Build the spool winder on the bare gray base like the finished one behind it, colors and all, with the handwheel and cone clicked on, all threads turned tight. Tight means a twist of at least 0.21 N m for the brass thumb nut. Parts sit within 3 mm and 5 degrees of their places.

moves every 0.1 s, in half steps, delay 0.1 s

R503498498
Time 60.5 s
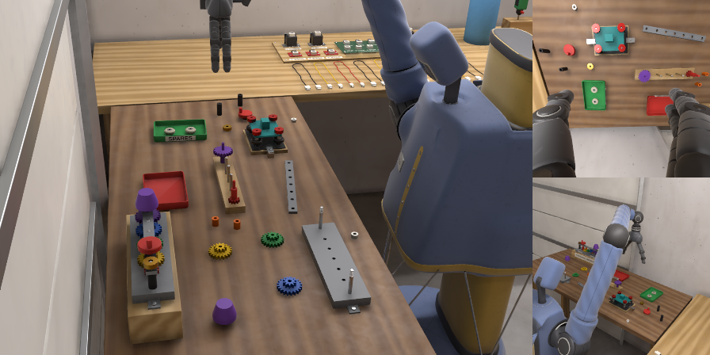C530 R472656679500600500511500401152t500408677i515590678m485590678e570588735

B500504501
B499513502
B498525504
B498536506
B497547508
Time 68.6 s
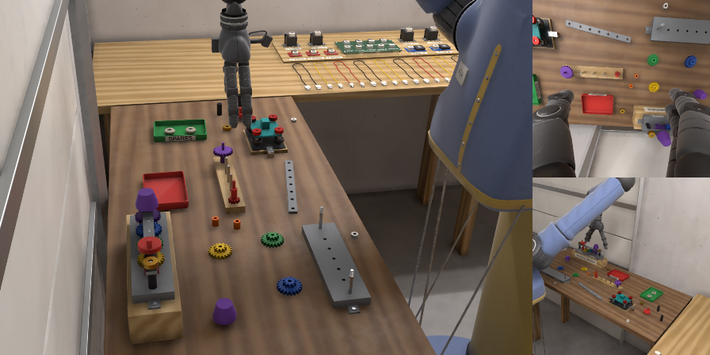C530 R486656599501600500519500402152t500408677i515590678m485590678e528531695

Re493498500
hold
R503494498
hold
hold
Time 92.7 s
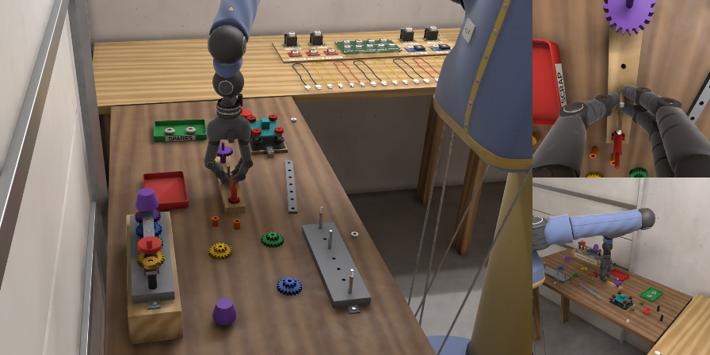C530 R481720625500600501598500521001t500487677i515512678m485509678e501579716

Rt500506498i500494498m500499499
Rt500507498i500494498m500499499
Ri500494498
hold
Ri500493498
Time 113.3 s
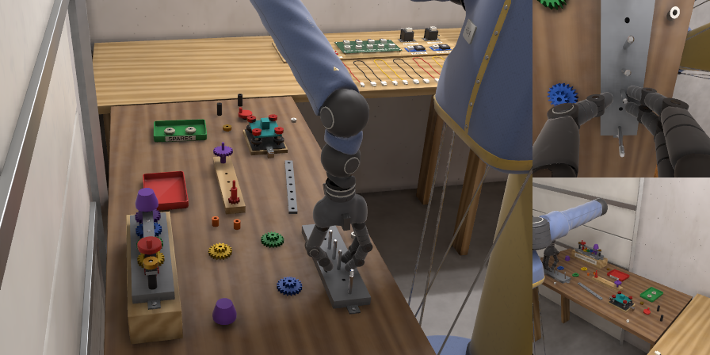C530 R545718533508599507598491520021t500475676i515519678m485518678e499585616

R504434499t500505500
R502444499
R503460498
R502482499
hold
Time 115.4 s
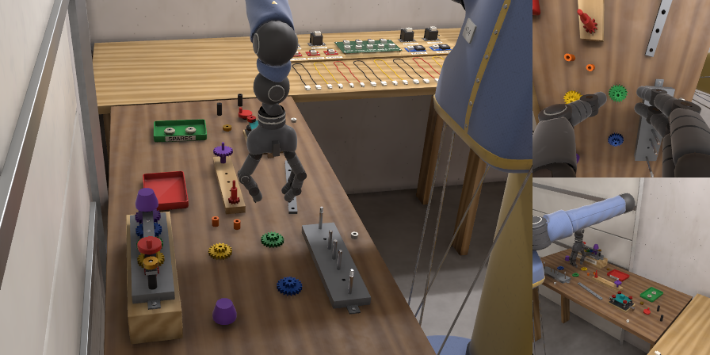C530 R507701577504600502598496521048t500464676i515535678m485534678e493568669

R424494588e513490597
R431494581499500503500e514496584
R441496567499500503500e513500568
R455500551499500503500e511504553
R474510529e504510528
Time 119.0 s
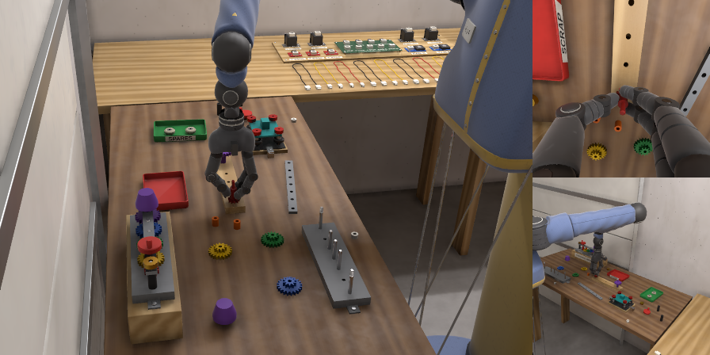C530 R484717602500600501598499521001t500485676i515506677m485512678e495575695

R507460493t500506498e504480507
R521458474e501480490
R539460453498500501500e498482471
R554468433e493486457
R565478424499500503500e489496440
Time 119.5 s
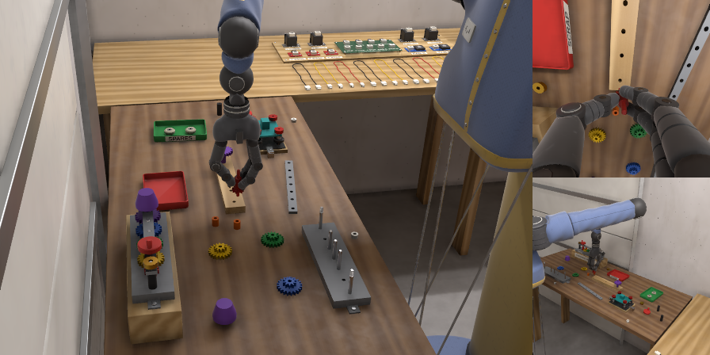C530 R488706597500600500598500521000t500486676i515506677m485512678e496569692

R569484419499500503500e489500428
R569484419498500501500e492498429
R569482419498500501500e493500428
R569482419498500501500e494502425
R569482419497500502500e497500423
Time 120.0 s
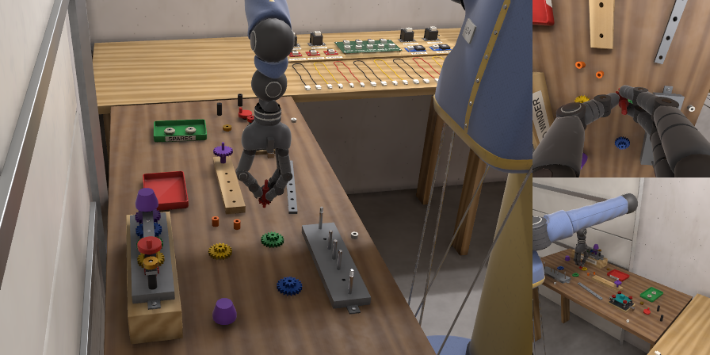C530 R506701576498600499598503520000t500486676i515506677m485512678e494567673

R569484419m500492497e501498421
R569484419498500501500e502500420
R569484419498500501500e506500417
R569482419497500502500e509500418
R569484419e512500416
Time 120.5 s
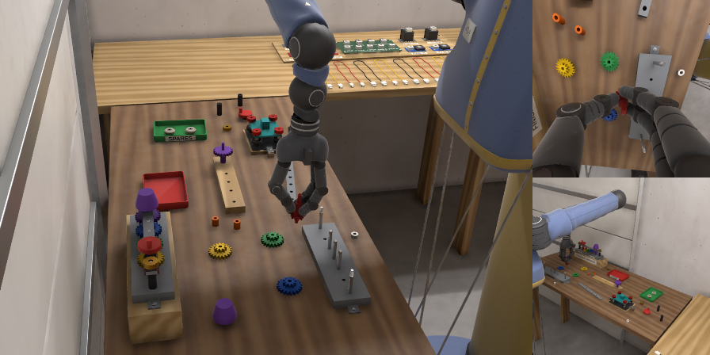C530 R524697554496600497598504520000t500486676i515506677m485511678e494566649

R569482419497500502500e517498413
R567486420e520500413
R562492426
R554506436498500501500
R538524456
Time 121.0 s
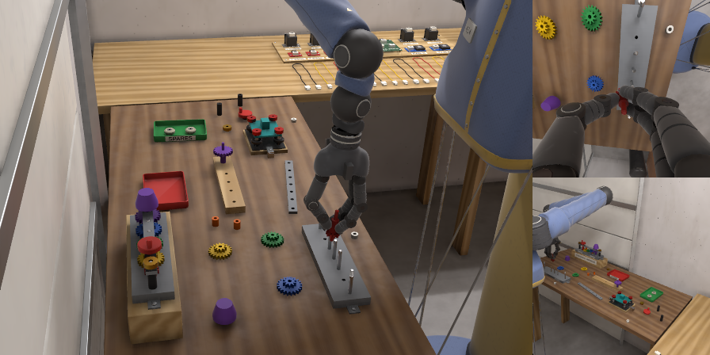C530 R540694535494600495598506520000t500486676i515506677m485511678e500565624

R521538477
R509542492
R504540499
R501536502
R503536501e498522497
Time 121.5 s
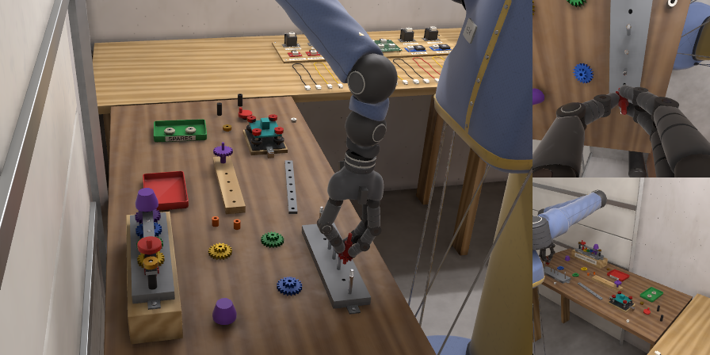C530 R547704527494600495598507520000t500486676i515506677m485511678e501573615

R502532499e498520497
R502526499i500498500
R503514501
hold
hold
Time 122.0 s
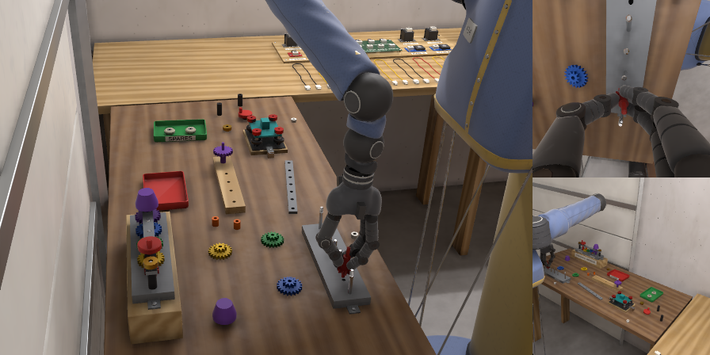C530 R547712527494600495598507520000t500486676i515506678m485511678e501578613

hold
hold
R501498497502500496500
R499498498503500491500
R499500498504500488500
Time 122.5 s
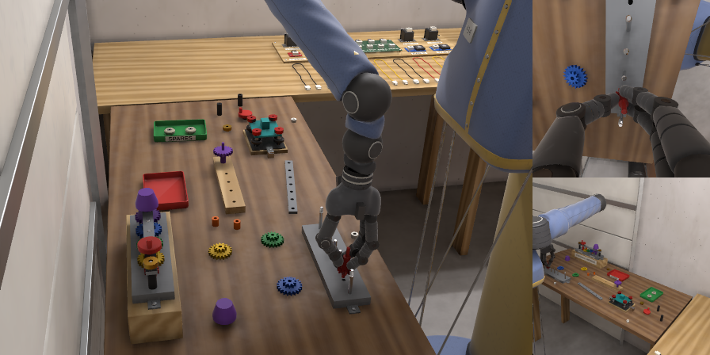C530 R547712527495600495598506520000t500486676i515506678m485511678e501578614

R498500497505500490500
R499502498
R502504499
R504506499500500500500
R503506498
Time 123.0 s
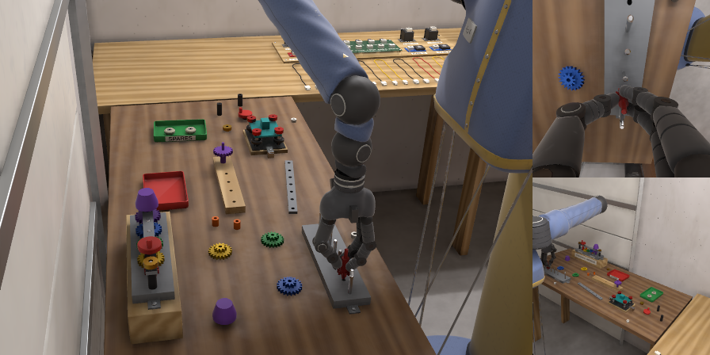C530 R547713527502600498598498520000t500486676i515506678m485511678e500581615

R502506499
R502506499
hold
hold
hold
R503504501
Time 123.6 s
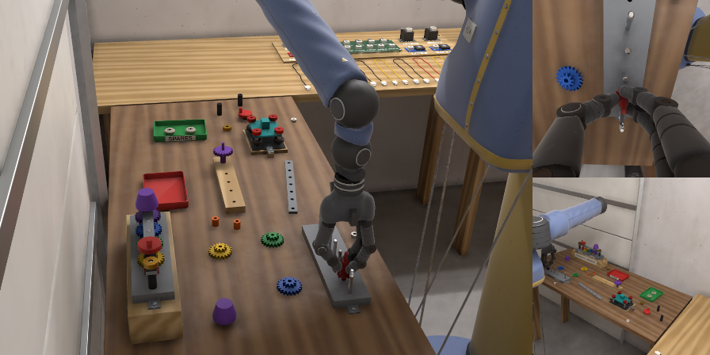C530 R547714527502600498598498520000t500486676i515506678m485511678e500582615

R503510501
R502510499
R502508499
Ri500499499m500492496
hold
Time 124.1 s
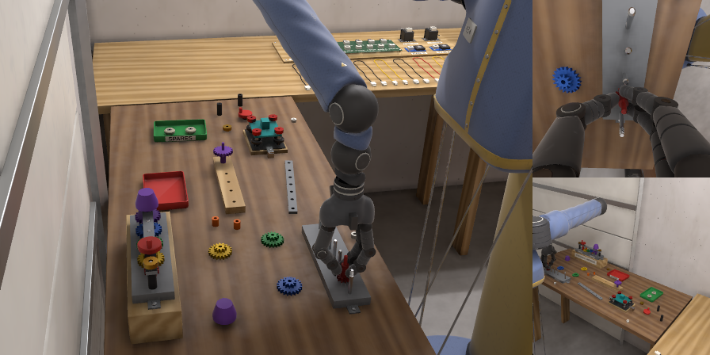C530 R547717527503600498598498520000t500486676i515506678m485511678e500584615

hold
Rt500503499i500499500m500496498
Rt500499500i500500501m500500501
Rt500498500i500501500m500501500
Rt500497500i500503500m500503500
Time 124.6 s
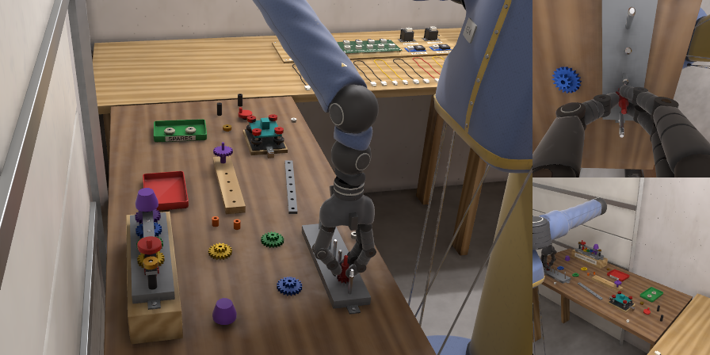C530 R547717527502600498598498520001t500485676i515506678m485512678e500584615

Rt500496500i500505500m500504500
Rt500492500i500514500m500509500
Rt500492500i500520500m500511499
Rt500495500i500519500m500510499
Ri500508501m500504500
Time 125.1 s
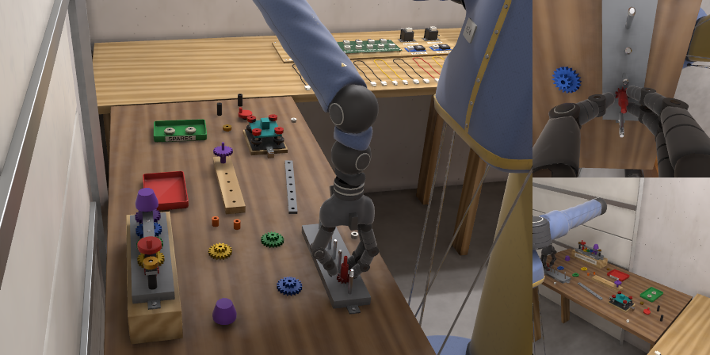C530 R547717527502600498598498520023t500476676i515521677m485522678e500584615

Ri500500501
R502490499
R502474499m500499500
R502454499
R504440499
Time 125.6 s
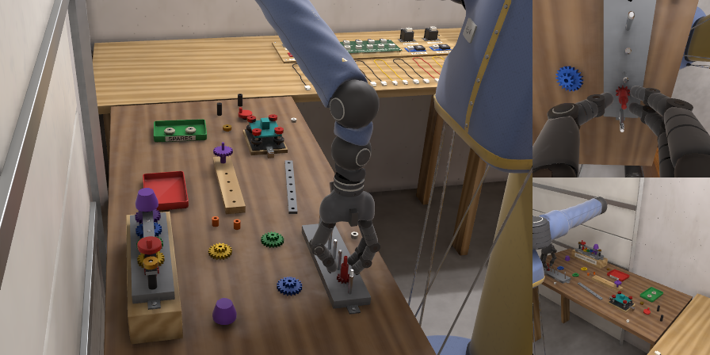C530 R547713527502600498598498520026t500475676i515524678m485524678e500582615

R503442498e503462508
R502456499e503466508
R503474498
R503488498
R502496499
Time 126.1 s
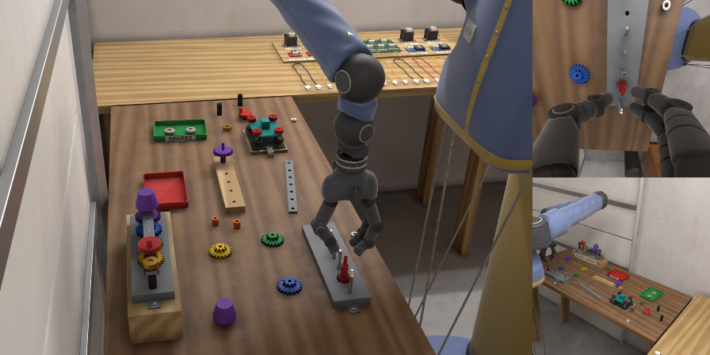C530 R547702527502600498598498520026t500475676i515524678m485524678e500573617

hold
hold
Rt500496502i500503501m500503501
Rt500480506i500519505m500519505
Rt500460507i500542505m500543506
Rt500443500i500557500m500552501
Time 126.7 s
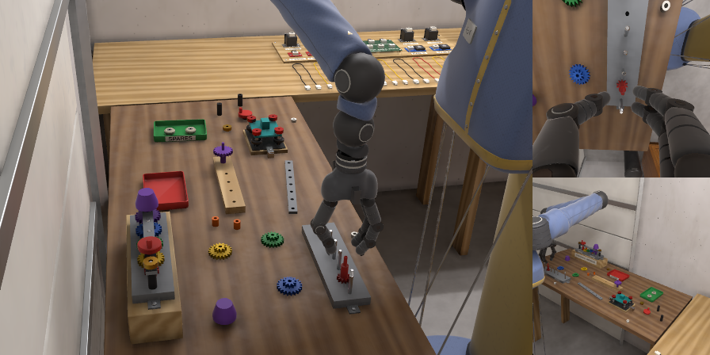C530 R547702527502600498598498520048t500464680i515534682m485534681e500573617

Rt500450494i500544496m500548495
Rt500469493i500529494
Ri500513496
Rm500505498
hold
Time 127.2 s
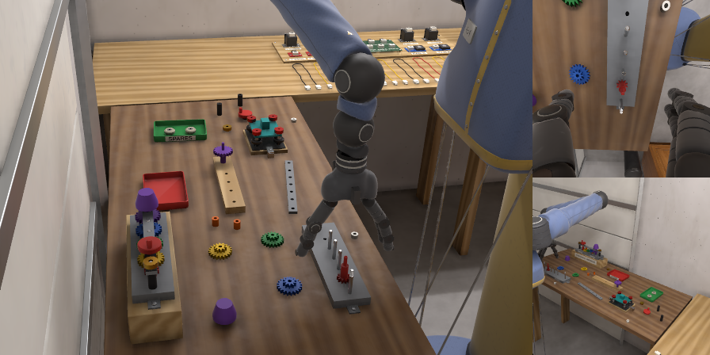C530 R547702527502600498598498520152t500408677i515589679m485589679e500573617

R504498507500506500500t500509500i500492500m500493500
R509498521500516500500t500513500i500488500m500488500
R513498542500530500500m500489499
R518498565501546502500t500509499i500491499m500490499
R522496581501558502500t500507499i500490499m500489499
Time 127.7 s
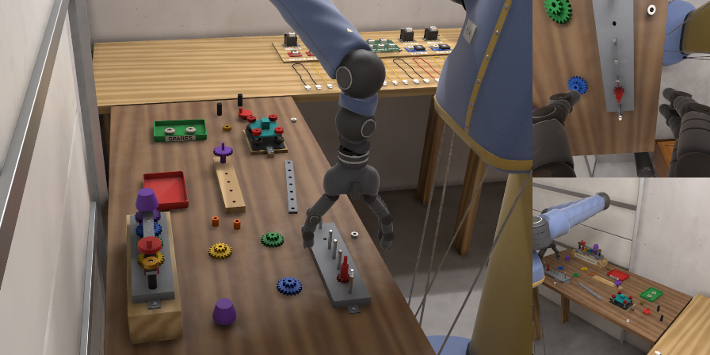C530 R548702533502600498600498503136t500420677i515578679m485578678e499574621

R526496591503566501500t500507499i500490499m500488500e481512563
R528496594503570501500t500506500i500489500m500487500e482510564
R528498594503570501500t500507500i500488500m500487500e489484557
R526516588503570501500t500507500i500487500m500487500e496476541
R521540577504570499500t500508500i500488500m500487500e493510533
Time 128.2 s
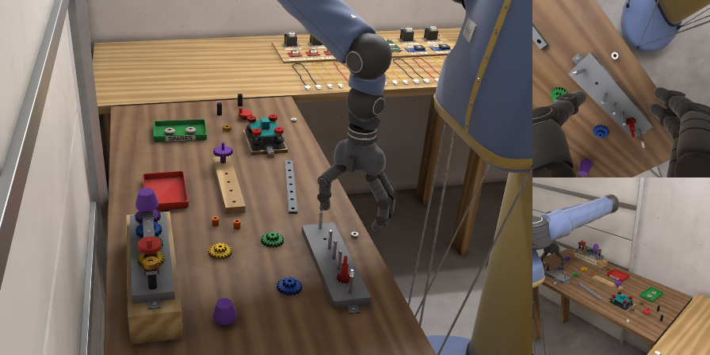C530 R555702559500600498582499443107t500431676i515561678m485559678e494575637

R520562563503568498500t500509500i500488500m500487498e487550535
R515572552502566499500t500509500i500488495m500488492
R511570538503550501500t500510500i500488491m500488487
R507562522t500510500i500487484m500488485
R505548508500504500500t500510500i500488487m500489490
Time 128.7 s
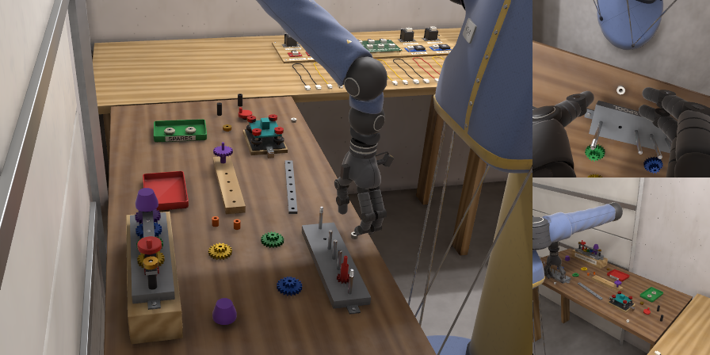C530 R558718573500600500542500409077t500442676i515543674m485541670e492586644

R504534502500500500500t500512492i500489491m500489495
R503520501t500512487i500490496m500490498
R502508499t500512483i500494499m500494499
Rt500511489i500495500m500496500
Rt500509494i500496500m500498500
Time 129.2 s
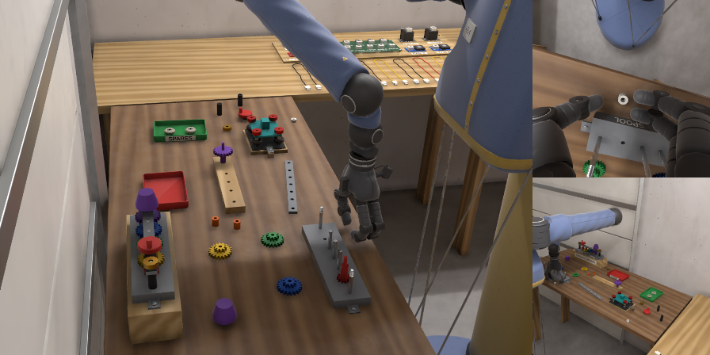C530 R559726574500600500540500408043t500461664i515527660m485525660e492594644

Rt500507499
Rt500506500
Rt500505500
R502504499500498500500m500499499
R501516497500494500500t500506497i500496498m500495498e498510501
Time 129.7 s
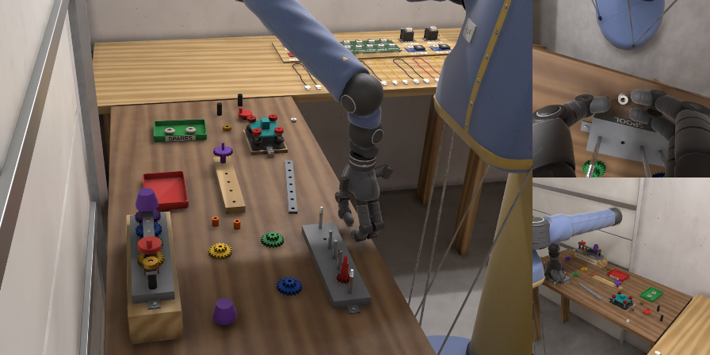C530 R559726574500600500541500409028t500473659i515523660m485523660e492594644

R501524497t500501499i500499499m500498499
R503520498t500505498i500495499m500496499
R503512498t500499501i500502501m500502501
hold
Rt500498502i500504502m500504502
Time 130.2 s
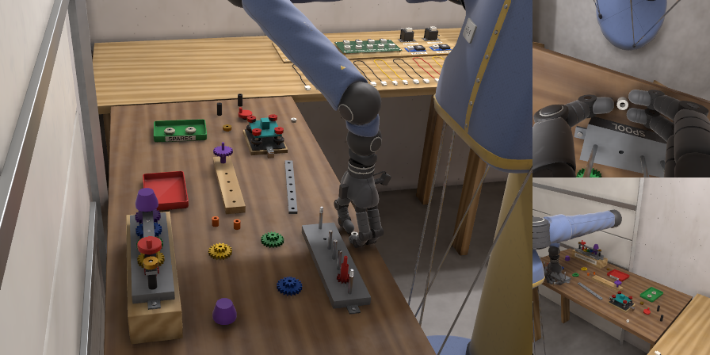C530 R559731574500600500543500410020t500477657i515520658m485520658e492598644

Rm500504502
Rt500498502i500504503m500505503
Rt500504502i500497502m500497502
R502502499501504502500t500504501
R502504499501506502500t500505501i500496501m500496501
Rt500504500i500495500m500495500
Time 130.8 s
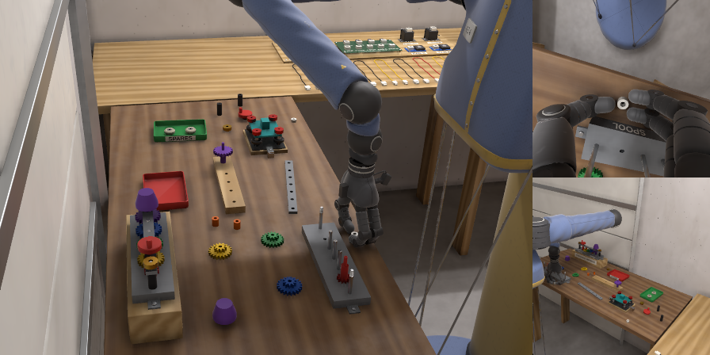C530 R559731574500600500541500409017t500480659i515519660m485519660e492597644

Rt500503500i500495500m500495500
Rt500503500
Ri500496501m500496501
Rt500503501i500496501m500496501
Rt500503501i500496501m500496501
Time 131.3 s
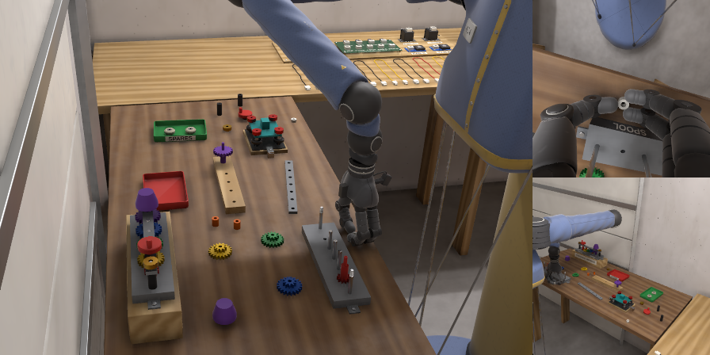C530 R558731574500600500541500409007t500484658i515513659m485513659e492598643

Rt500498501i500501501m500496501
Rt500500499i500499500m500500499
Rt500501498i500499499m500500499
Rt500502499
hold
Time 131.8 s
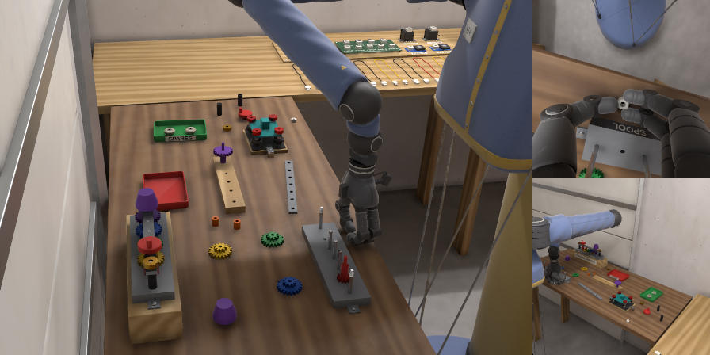C530 R558731574500600500541500409005t500484658i515512659m485511659e492598643

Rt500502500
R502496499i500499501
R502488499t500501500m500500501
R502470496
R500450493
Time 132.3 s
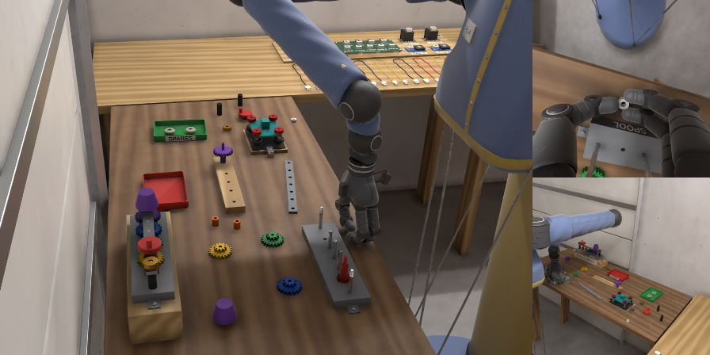C530 R558729574500600500540501409005t500485658i515512660m485512660e492597643

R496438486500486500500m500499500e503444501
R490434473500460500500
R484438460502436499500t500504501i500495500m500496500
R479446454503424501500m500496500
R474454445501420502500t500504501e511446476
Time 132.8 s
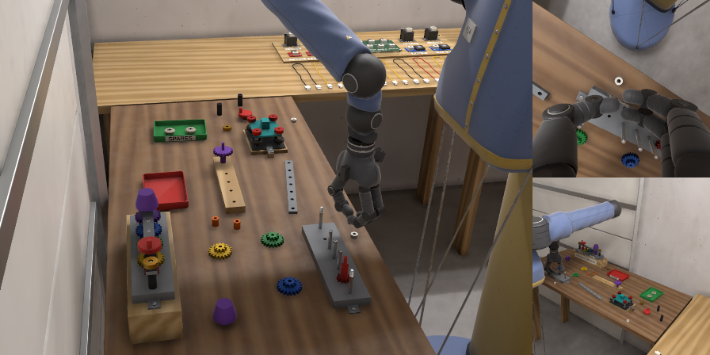C530 R556715569500600500564500423002t500486658i515511660m485511660e493583642

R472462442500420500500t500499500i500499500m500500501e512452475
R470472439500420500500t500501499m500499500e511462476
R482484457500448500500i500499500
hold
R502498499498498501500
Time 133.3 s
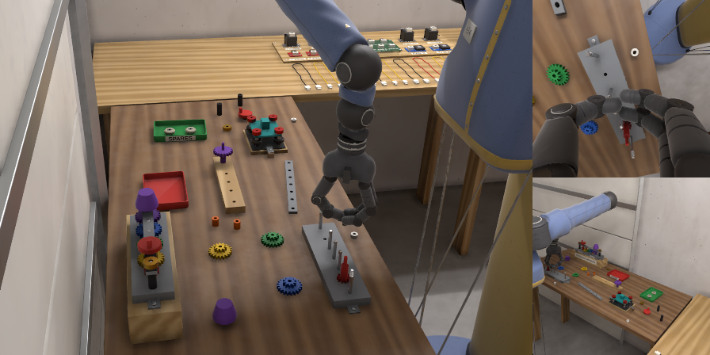C530 R548706555499600500598501480000t500490658i515507660m485507660e496571634

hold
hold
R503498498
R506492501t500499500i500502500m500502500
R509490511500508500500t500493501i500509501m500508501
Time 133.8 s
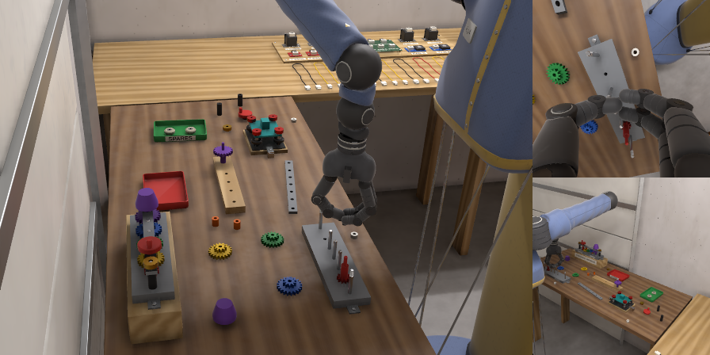C530 R549706555499600500598501481000t500490658i515506660m485507660e496571634

R517504530500532500500t500487501i500515500m500514500
R525522546500558500500t500487501i500515500m500514500
R528534551500570500500e486544530
R528540546500572500500e487546528
R526544543500572500500e489554527
